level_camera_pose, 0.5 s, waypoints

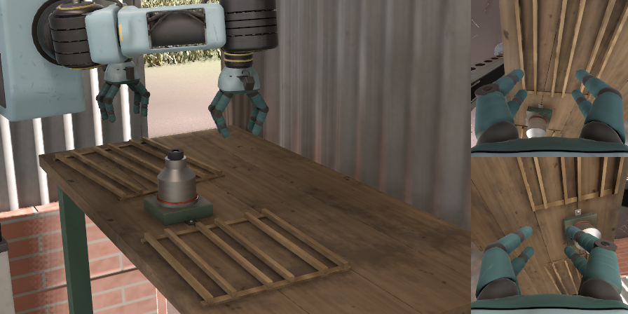R -1 394 1490, -2 100 2, -96 -1 -27, 49, tips 19 -33 131, 19 33 131, -19 33 131, -19 -34 131. L -290 429 1789, 1 100 0, 77 0 64, 76, tips 19 46 131, 19 -46 131, -19 -46 131, -19 46 132. Base. Camera 599, -1 29 96, 100 2 0
R500598622498600502404499473049t500500500i500500500m500500500r500500500 L428607697501600500577500564076t500500500i500500500m500500500r500500500 B500500500

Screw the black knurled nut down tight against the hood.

R507597621499600501404500473050t500499500 L427607697501600500578500563077t500501500i500499500 B501499500
